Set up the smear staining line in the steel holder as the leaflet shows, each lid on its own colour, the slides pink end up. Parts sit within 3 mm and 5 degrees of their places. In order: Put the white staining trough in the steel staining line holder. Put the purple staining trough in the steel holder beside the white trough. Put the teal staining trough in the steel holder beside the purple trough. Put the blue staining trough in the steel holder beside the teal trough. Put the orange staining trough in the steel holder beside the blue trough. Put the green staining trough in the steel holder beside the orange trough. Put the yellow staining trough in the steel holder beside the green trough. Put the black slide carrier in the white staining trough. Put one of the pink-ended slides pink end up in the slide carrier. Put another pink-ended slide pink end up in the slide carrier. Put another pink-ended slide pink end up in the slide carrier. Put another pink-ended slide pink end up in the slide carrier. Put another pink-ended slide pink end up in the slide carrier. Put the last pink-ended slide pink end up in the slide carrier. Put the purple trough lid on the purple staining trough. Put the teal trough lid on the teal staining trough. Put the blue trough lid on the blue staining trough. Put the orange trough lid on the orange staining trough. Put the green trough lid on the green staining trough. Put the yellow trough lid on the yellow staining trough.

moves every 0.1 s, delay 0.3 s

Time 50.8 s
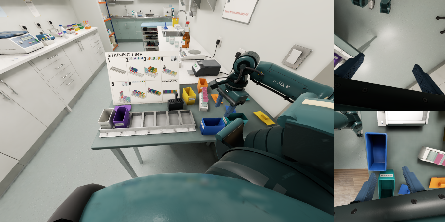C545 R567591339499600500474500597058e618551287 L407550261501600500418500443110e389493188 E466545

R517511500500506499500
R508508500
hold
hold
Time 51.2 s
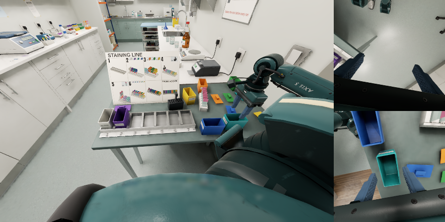C545 R584593339500600500492500600058e621550276 L407550261501600500418500443110e388493189 E466545

hold
R499507500501500500508
R498514499501501500500
R499518498
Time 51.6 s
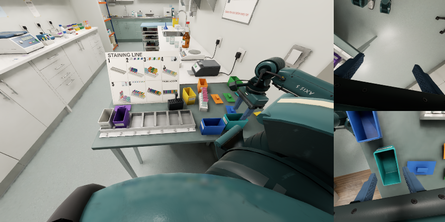C545 R586595339500600500495500600058e621550274 L407550261501600500418500443110e389493188 E466545

R500518499
R500517500e499503501
R500513500
R500507500
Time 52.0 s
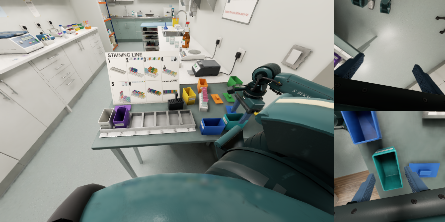C545 R586601338500600500496500600066e621549273 L407550261501600500418500443110e389493189 E466545

hold
hold
hold
R500500500500500500478
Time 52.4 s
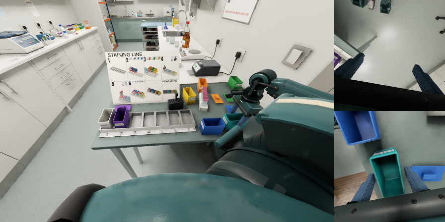C545 R586605338500600500496500600066e621550273 L407550261501600500418500443110e389493188 E466545

hold
hold
hold
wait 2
R500492500500500500494
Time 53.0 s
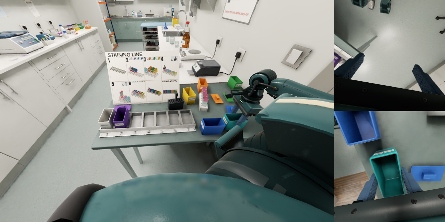C545 R586605338500600500496500600050e621550273 L407550261501600500418500443110e389493188 E466545

R500479500
R498464500e499499505
R494453500500498500500e499494510
R483455501500494500500e499482517
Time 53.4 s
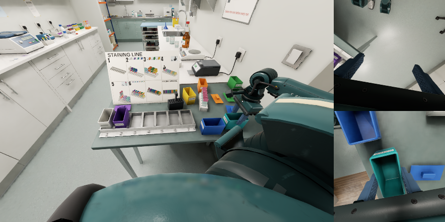C545 R586603338500600500496500600049e621550273 L407550261501600500418500443110e389493188 E466545

R466469501499488499500e499477525
R453484502499483499500
R447494502499481500500
R448499502500481501500
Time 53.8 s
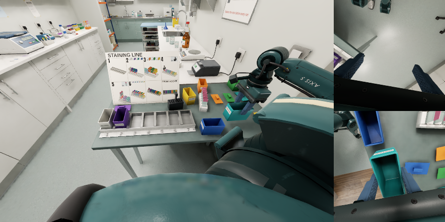C545 R581586339500600501490499600049e621547276 L407550261501600500418500443110e388493189 E466545

R448501502500481501500
R448501502500481500500
R448501502500481500500
R448501502500481500500
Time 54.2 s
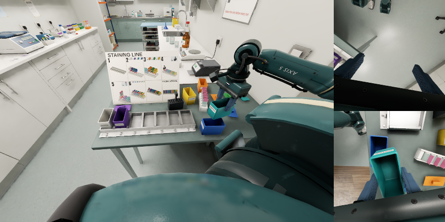C545 R560583340501600500464500593049e617541292 L407550261501600500418500443110e389493188 E466545

R449501502500481501500
R448501502500481501500
R448501502500481501500e461494538
R448501502500481500500e459491535
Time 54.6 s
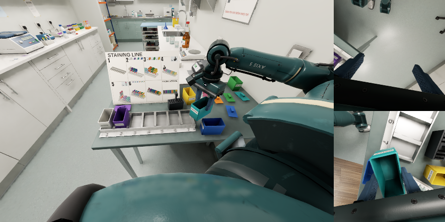C545 R538584341501600500440501580049e608539311 L407550261501600500418500443110e389493188 E466545

R449501502500481500500
R449500502500481500500
R449500502500481501500
R448501502500481501500
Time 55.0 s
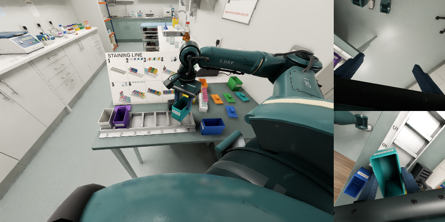C545 R517584342501600500420501560049e591536327 L407550261501600500418500443110e388493189 E466545

R448501502500481501500
R448501502501481500500e448496514
R449501503501481500500e449496510
R450502503501482501500e451497506
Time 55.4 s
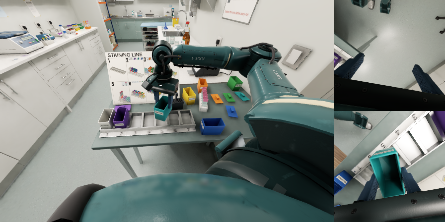C545 R495585343501600499407501536049e572535338 L407550261500600500418500443110e389493188 E466545

R452505502500482501500
R457510502500484501500
R467516502500488500500
R479520502501492500500
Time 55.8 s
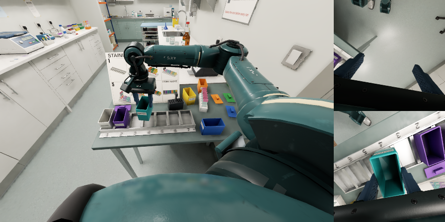C545 R474586345501600500400501510049e550533343 L407550261501600500418500443110e389493189 E466545

R490520501
R497514500500499501500
R500507500
hold
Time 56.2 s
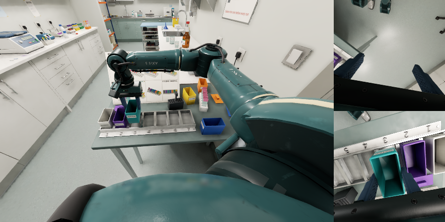C545 R461592345501600500400501494049e536536342 L407550261501600500418500443110e389493188 E466545

hold
hold
R501506500500500499500
R502511500
R501515500
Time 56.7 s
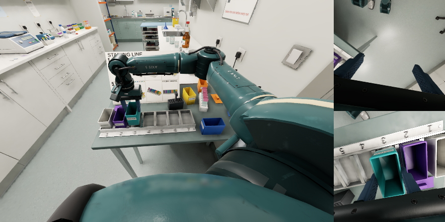C545 R461595345500600500400500493049e535538342 L407550261501600500418500443110e389493188 E466545

R500515500
R500514500
R500512500
R500507500
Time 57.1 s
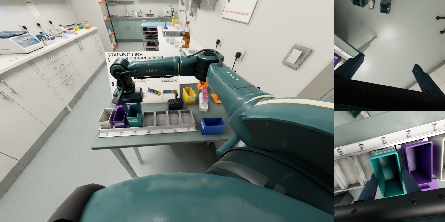C545 R461599345501600500400501493049e535539342 L407550261501600500418500443110e389493188 E466545

hold
R501500500
hold
R500501500500500499510
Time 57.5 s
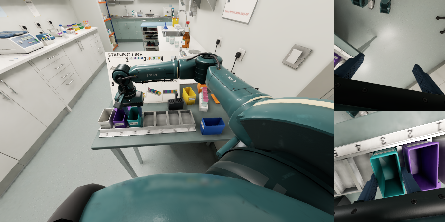C545 R461604345501600500400501493049e535542342 L407550261501600500418500443110e389493188 E466545

R500501500500500499508
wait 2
R500497500
R500485500
R503473500500502500500
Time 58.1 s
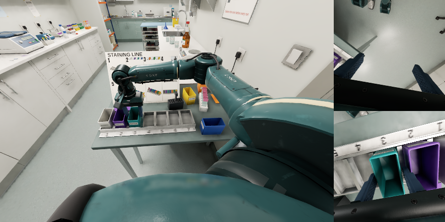C545 R462604345502600500400502493057e535542342 L407550261501600500418500443110e389493188 E466545

R515472498500508500500
R529478495500514500500
R537488495500518500500
R538494494500519500500
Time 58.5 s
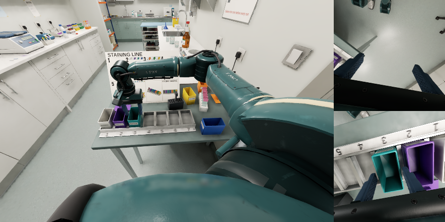C545 R462598345502600500400502494057e535539342 L407550261501600500418500443110e389493188 E466545

R539498494500519500500
R539499494500519500500
R539499494500519500500e539496493
R539499494499519500500
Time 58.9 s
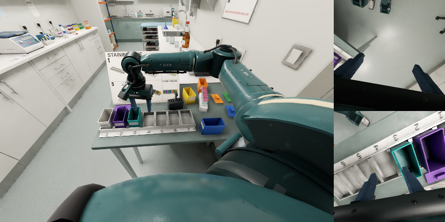C545 R475592343501600500402501517057e549537343 L407550261501600500418500443110e389493188 E466545

R539499494499519499500
R539500495500519499500
R538500495500518500500
R538499494500518500500
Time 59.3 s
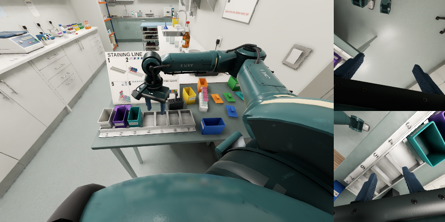C545 R491591341500600500410500543057e566536340 L407550261501600500418500443110e389493188 E466545

R538499494500519500500
R538499495500519500500
R538500495499519500500
R539500494499519499500
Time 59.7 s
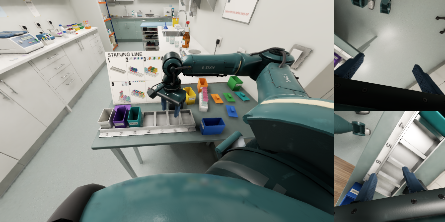C545 R508591338500600500425500566057e582537333 L407550261501600500418500443110e389493188 E466545

R539499494500518499500
R538499494500518500500
R538499495500519500500
R538500495500519500500
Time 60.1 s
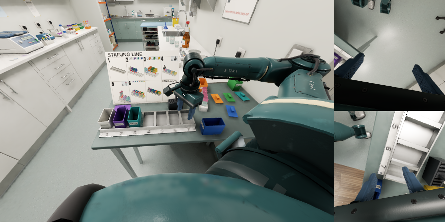C545 R524591335500600500446500584057e597538323 L407550261501600500418500443110e389493188 E466545

R538500495500518500500
R536501495500517500500
R531503495500515500500
R525505496500513500500
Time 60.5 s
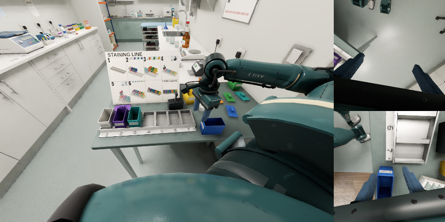C545 R540590333500600500471500596057e610539308 L407550261501600500418500443110e389493188 E466545

R518508497500509499500
R512509499500506499500
R506507500
hold
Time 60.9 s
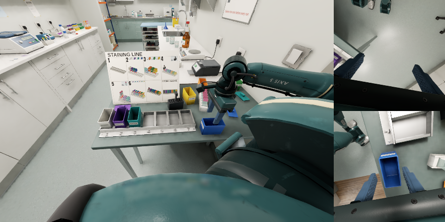C545 R553591331500600501492499600057e617540293 L407550261501600500418500443110e389493188 E466545

R500500500
Re499504500
hold
R500500500
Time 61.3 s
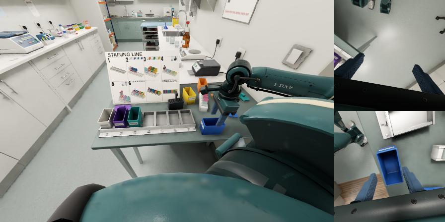C545 R556594330501600500498500600057e618540290 L407550261501600500418500443110e389493188 E466545

hold
R500501500500500500509
R500507502
R500514503499500500500
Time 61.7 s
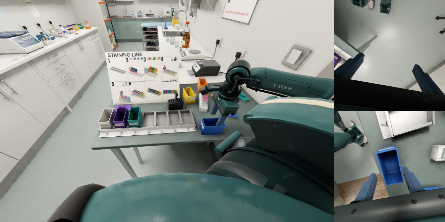C545 R556594330501600500498500600057e618541290 L407550261501600500418500443110e389493188 E466545

R500519503
R500520502
R500517500
R501513499
